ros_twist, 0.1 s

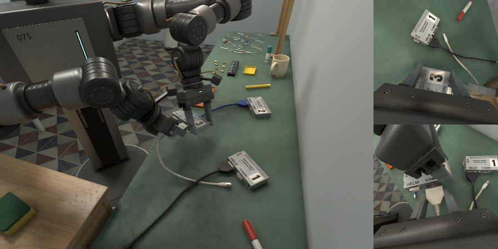R 453 261 120, -13 59 -79, 97 24 2, 39. L 474 336 119, 48 -4 -88, 23 -96 17, 65. Camera 904 91 554, -69 31 -66, 44 90 -4

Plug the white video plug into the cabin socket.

right_twist: {linear: {x: -0.011, y: 0.023, z: -0.002}, angular: {x: 0.05, y: 0.01, z: 0.04}}
right_gripper: {position: 0.000}
left_twist: {linear: {x: 0.004, y: -0.010, z: 0.000}, angular: {x: -0.06, y: 0.00, z: 0.07}}
left_gripper: {position: 0.055}
